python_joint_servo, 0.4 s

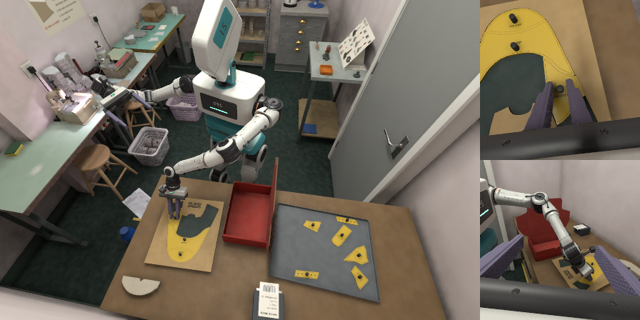R joints 28 59 15 99 -44 94 -39, 392 -278 428, 14 96 -23, 98 -16 -10, 128. L joints 88 -9 -121 61 -111 65 102, 605 -17 35, 49 18 -85, 34 -94 0, 23. Torso joints 385. Base. Camera 843 507 1078, -54 -31 -79, -48 88 -2
right.servo_j([0.482, 1.037, 0.261, 1.727, -0.775, 1.634, -0.676])
right.gripper.move(0.128)
left.servo_j([1.541, -0.159, -2.118, 1.059, -1.930, 1.132, 1.787])
left.gripper.move(0.023)
torso.move(0.385)
base.move(0.000, 0.000, 0.000)

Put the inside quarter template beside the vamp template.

left.servo_j([1.578, -0.144, -2.097, 1.093, -1.912, 1.161, 1.788])
left.gripper.move(0.028)
